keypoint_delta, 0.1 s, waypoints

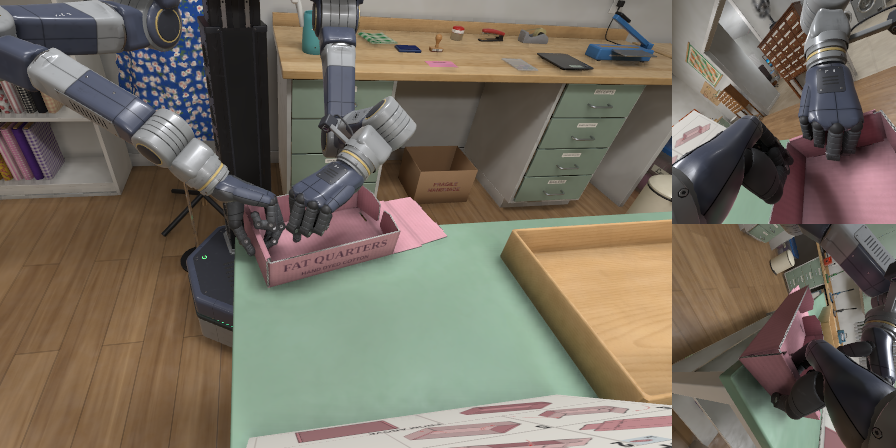R -93 484 512, 24 88 -42, 90 -3 44, 10, tips 14 26 124, 21 52 123, 4 50 120, -10 42 58, -21 39 56. L -28 427 474, -25 93 -25, 66 36 66, 0, tips 21 -43 80, 18 -44 123, 6 -44 74, -10 -40 66, -22 -38 60. Base. Camera 1310, 5 64 77, 100 -8 0

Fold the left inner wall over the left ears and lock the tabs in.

R497501499504499503496500499t501505500i503510503m502512505r500499504l500501500 L495516498499499499499499499t500499500i500499500m500500500r500500500l500500500 B500500500
